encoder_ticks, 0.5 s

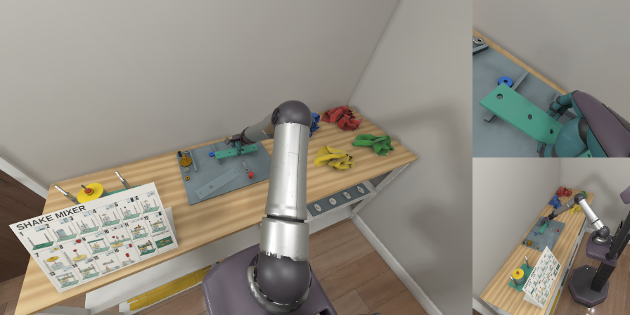R joints 30 63 19 78 4 6 -26, 687 -148 62, 1 6 -100, 100 -5 1, 43, tips 15 16 124, 23 74 125, 6 74 125, -10 42 56, -22 41 51. Torso joints 811. Base. Camera 16 123 834, 61 -24 -75, -37 -93 0
2392,2767,2260,2933,2089,2116,1747,43,15,16,124,23,74,125,6,74,125,-10,42,56,-22,41,51,811,0,0,2048

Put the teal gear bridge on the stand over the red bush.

2274,2695,2083,3013,2198,2060,1897,28,17,34,121,23,65,124,6,65,123,-11,43,56,-21,41,51,811,0,0,2048
